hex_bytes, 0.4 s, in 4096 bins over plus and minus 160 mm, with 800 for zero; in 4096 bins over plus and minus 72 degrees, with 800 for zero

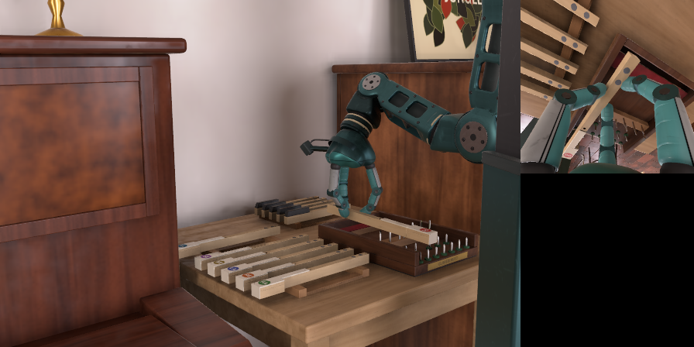R 174 282 1163, -2 100 2, 80 0 60, 28, tips 0 -10 153, 25 14 152, -25 14 153. Base. Camera 371, 0 17 98, 100 2 0

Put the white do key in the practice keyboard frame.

7FA7F38677F17F37FFE94800800800800800800800800800800800800
